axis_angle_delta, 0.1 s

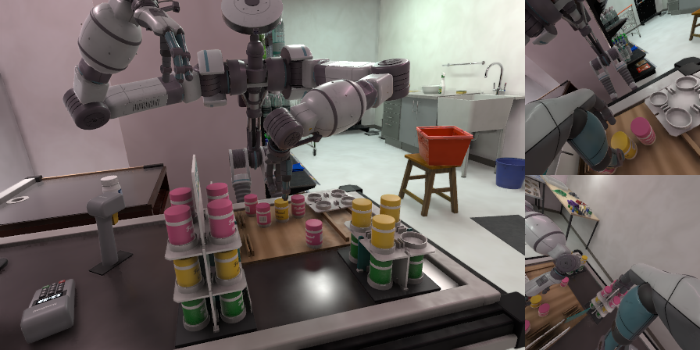R 599 -302 488, 0 0 -100, 91 41 0, 119, tips 21 -14 152, 30 130 154, 6 130 155. L 557 -30 116, -1 1 -100, 99 10 -1, 53, tips 22 -22 153, 30 -95 154, 6 -95 154. Camera 1427 -241 469, -93 17 -31, 20 98 -7

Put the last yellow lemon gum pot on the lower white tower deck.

right position: 0.0 0.0 0.0; thumb: 0.0 0.0 0.0; index: 0.0 0.0 0.0; middle: 0.0 0.0 0.0
left position: 0.0 0.0 -0.7; rotation: -0.99 -0.12 0.00 0.7; gripper: 5.3; thumb: 0.0 0.0 0.0; middle: 0.0 -0.1 0.0
